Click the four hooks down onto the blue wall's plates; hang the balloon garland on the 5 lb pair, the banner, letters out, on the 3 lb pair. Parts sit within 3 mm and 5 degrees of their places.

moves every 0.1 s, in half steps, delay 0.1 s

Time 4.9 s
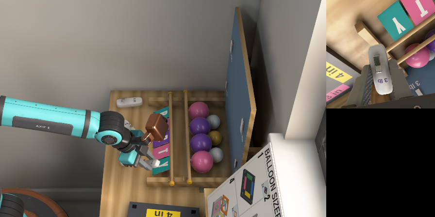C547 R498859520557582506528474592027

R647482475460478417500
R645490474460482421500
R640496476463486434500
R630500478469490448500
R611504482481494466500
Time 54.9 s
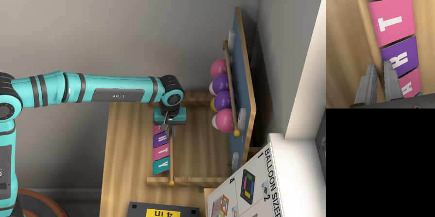C547 R512880568504600500400504500012

R503450499501500494500
R512424499500500478500
R522410500501500456500
R536416499500500436500
R547428498500500420500
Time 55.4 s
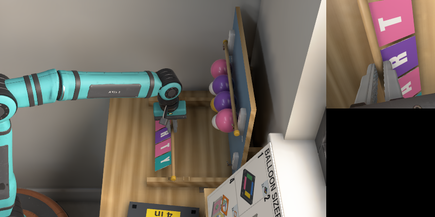C547 R514871568514599500401514500011

R556442498501500414500
R558452499499500413500
R555460502500498420500
R547470503500498429500
R540476504502498441500
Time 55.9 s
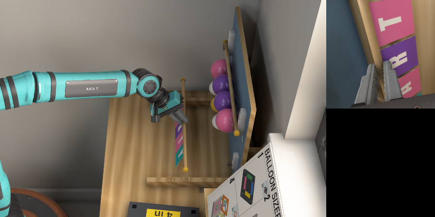C547 R525859568564577498423564501011

R534484503501498452500
R528486502502498459500
R526490501501498465500
R523490502500498467500
R524490500499498469500
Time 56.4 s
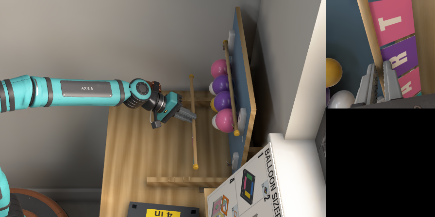C547 R532856568586551499449586501011

R529490500500500467500
R536488499500500467500
R544488501500500471500
R547488503500498476500
R537490502
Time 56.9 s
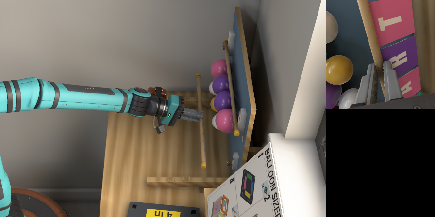C547 R539855568595531499469595500011

hold
R504494500500500496500
hold
hold
hold
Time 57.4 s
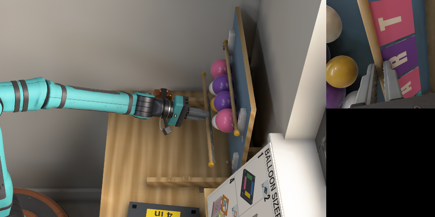C547 R544854568597524500476597500011

R530498497
R561500498
R583502498
R580502498
R563500499
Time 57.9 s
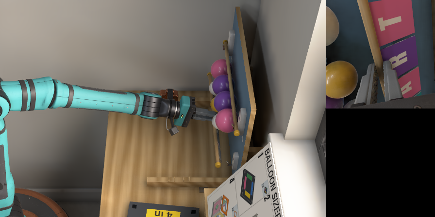C547 R551854568597524500476597500011

R546504497
R528512498
R514522498
R503526499
R498526499
